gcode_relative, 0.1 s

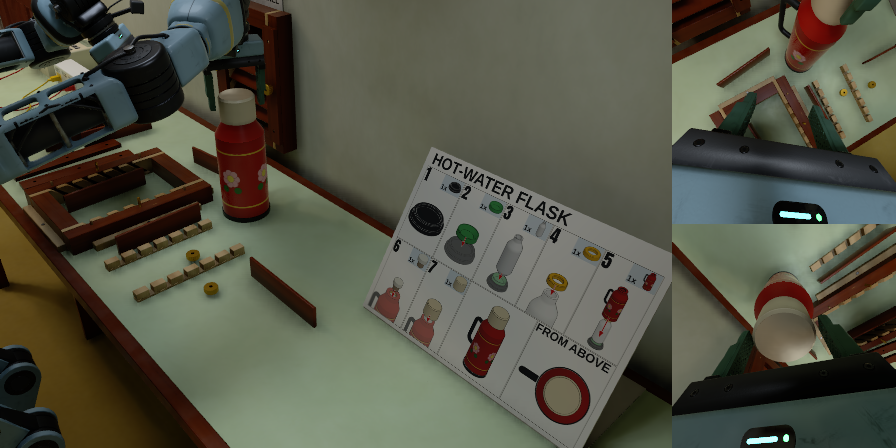R 622 -89 255, -1 0 -100, -97 25 1, 86. L 493 56 265, 42 -28 -86, -55 -83 0, 70. Base. Camera 121 -1189 740, 47 70 -54, 83 -56 0

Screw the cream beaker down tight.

T1 G91 G1 X0.0 Y0.0 Z0.0 A0.2 B-0.1 C5.6 S86.0
